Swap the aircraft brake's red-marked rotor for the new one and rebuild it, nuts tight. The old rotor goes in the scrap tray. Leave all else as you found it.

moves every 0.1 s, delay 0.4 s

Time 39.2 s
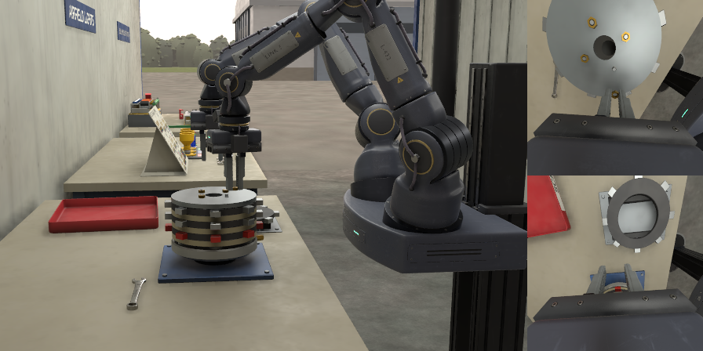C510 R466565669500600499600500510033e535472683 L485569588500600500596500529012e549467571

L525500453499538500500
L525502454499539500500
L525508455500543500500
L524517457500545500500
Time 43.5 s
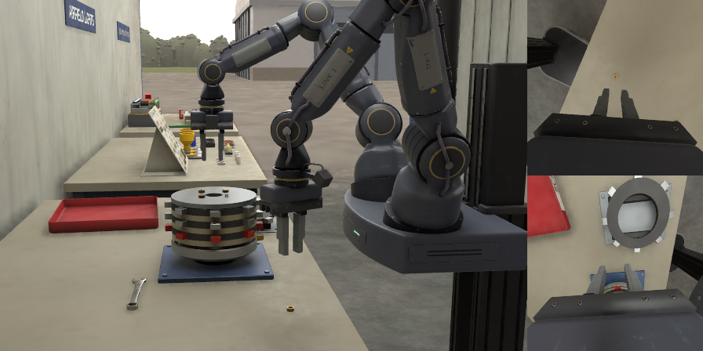C510 R466565669500600500600500510033e535472683 L513586536500600500411500454021e559467525

L473493542500530500500
L473497543500527500500
L474499543501525500500
L473500544501525500500
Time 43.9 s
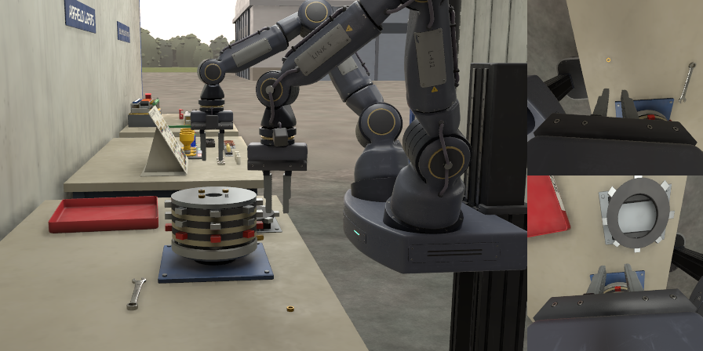C510 R466565669500600500600500510033e535472683 L505570547500600499401500512021e566465525

L473500542500525500500
L473500543500525501500
L473500544501525501500
L474499544501525500500
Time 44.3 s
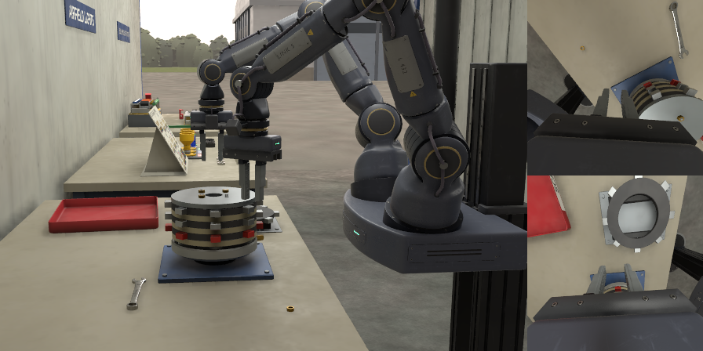C510 R466565669500600500600500510033e535472683 L493569566501600500414501551021e551469530

L473499543500525500500
L473500541500525501500
L474500542501525501500
L475499541501524501500
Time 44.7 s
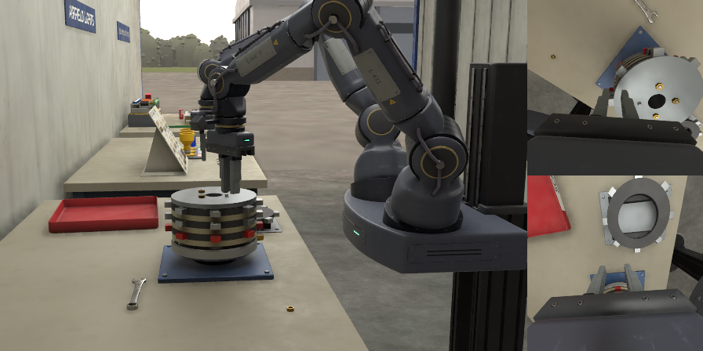C510 R466565669500600500600500510033e535472683 L481569586500600500440500580021e535475538

L480503532500519501500
L489510518500511500500
L496513507501505501500
L499513501
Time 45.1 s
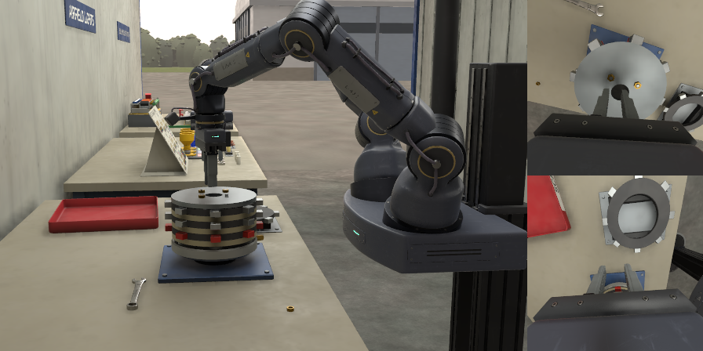C510 R466565669500600500600500510033e535472683 L469569605500600500475500597021e522485549

L501508499500500500488
hold
hold
hold
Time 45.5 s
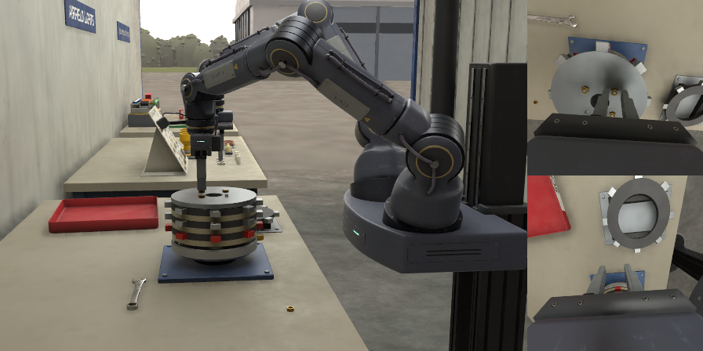C510 R466565669500600500600500510033e535472683 L464574613500600500490500600021e516493557

hold
L501499500500500500495
hold
hold
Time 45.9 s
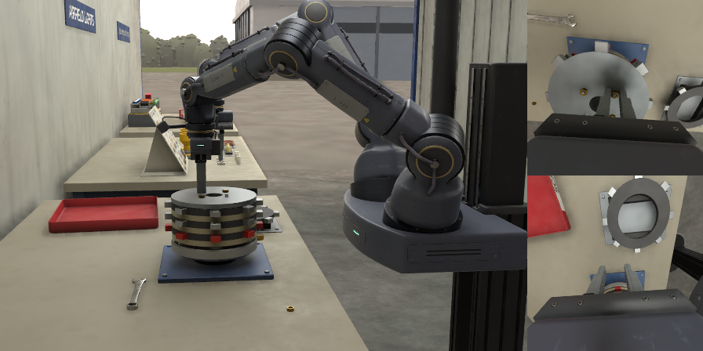C510 R466565669500600500600500510033e535472683 L464576612500600499490501599013e515494558

L501499500501500501504
hold
hold
hold
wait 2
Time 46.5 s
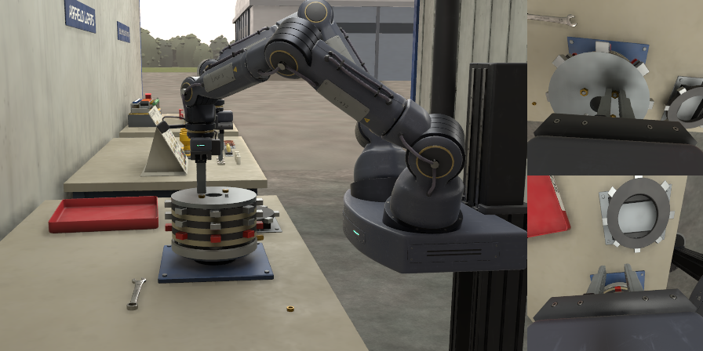C510 R466565669500600500600500510033e535472683 L464576612500600500490500599012e515493557

hold
L501499500500476500500
L501499500500451500500
L501499500500443500500
L501499500500443500500
L501499500500443500500
L501499500500443500500
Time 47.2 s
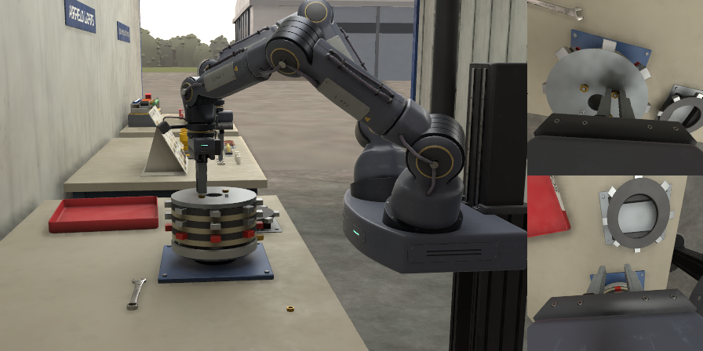C510 R466565669500600500600500510033e535472683 L464576612500600500465500594012e516493558

L501499500500443500500
L501499500500443500500
L501499500500443500500
L501499500500442500500
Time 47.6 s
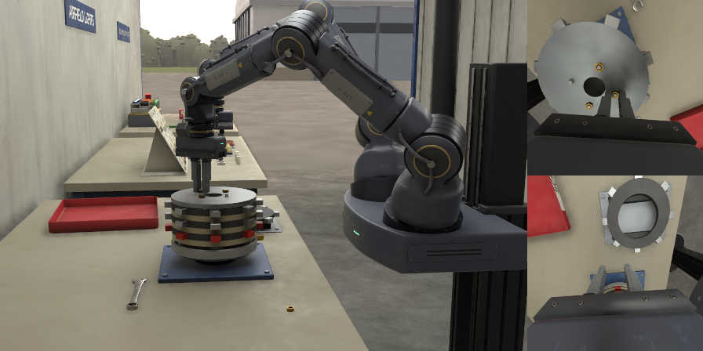C510 R466565669500600500600500510033e535472683 L464575612500600500406500534012e519489563

L501499500500442501500
L501499500500443501500
L501499500500442500500
L501499500500443500500
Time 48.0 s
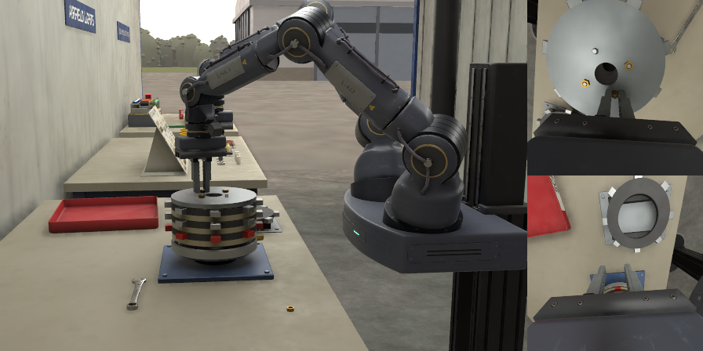C510 R466565669500600500600500510033e535472683 L464575612501600500414500449012e522487568

L501499500500443500500
L501499500500443500500e508499519
L501499500500443500500
L501499500500443501500
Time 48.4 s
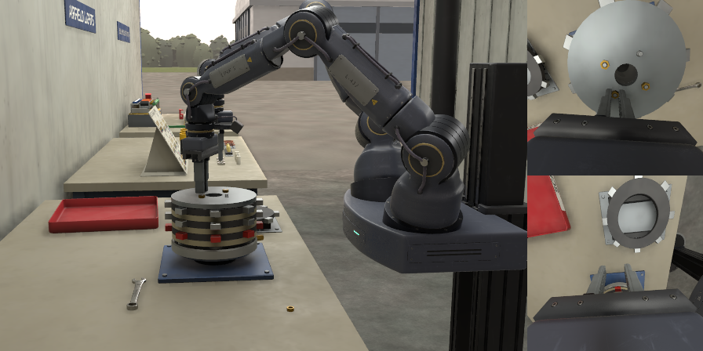C510 R466565669500600500600500510033e535472683 L464575612500600500483500401012e525485574

L501499500500443501500
L501499500500444500500
L501499500500442500500
L501499500500442501500
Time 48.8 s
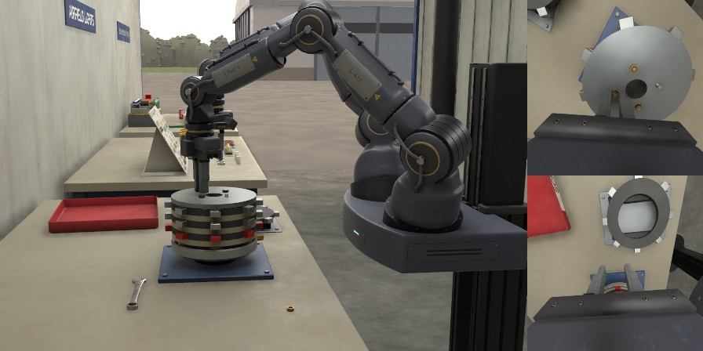C510 R466565669500600500600500510033e535472683 L464575612501600500565500424012e528484582

L501499500500442501500
L501499500500446500510
L501499500500467500507
hold
